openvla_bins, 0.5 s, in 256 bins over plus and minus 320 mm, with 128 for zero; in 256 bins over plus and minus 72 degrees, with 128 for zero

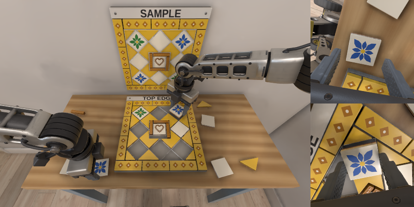R 100 21 580, 0 66 75, 71 53 -47, 54. L -187 193 433, 0 66 75, -14 -74 65, 68. Base. Head -1 49. Camera 502, 0 -66 -75

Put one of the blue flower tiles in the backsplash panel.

127 129 129 128 128 128 102 127 129 129 128 128 128 157 128 128 128 128 128
